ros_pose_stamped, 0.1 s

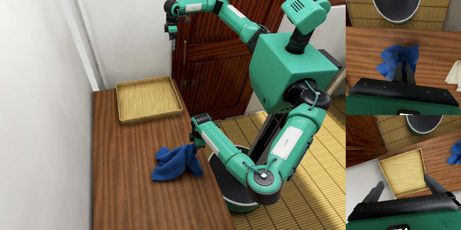R 547 -431 1293, 0 0 -100, 0 100 0, 110. L 489 170 1026, 0 -1 -100, 1 100 -1, 8. Base. Camera 693 741 1944, -9 -66 -75, -99 12 1
right_pose: {position: {x: 0.5469, y: -0.4309, z: 1.2928}, orientation: {x: 0.000, y: -1.000, z: -0.001, w: 0.001}}
right_gripper: {position: 0.1100}
left_pose: {position: {x: 0.4893, y: 0.1702, z: 1.0265}, orientation: {x: 0.006, y: 1.000, z: -0.005, w: 0.001}}
left_gripper: {position: 0.0080}
base: {forward: 0.0000, left: 0.0000, turn_left: 0.000}

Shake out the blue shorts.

right_pose: {position: {x: 0.5464, y: -0.4315, z: 1.3136}, orientation: {x: 0.000, y: -1.000, z: 0.000, w: 0.001}}
left_pose: {position: {x: 0.4896, y: 0.1706, z: 1.0477}, orientation: {x: 0.006, y: 1.000, z: -0.005, w: 0.003}}
left_gripper: {position: 0.0044}
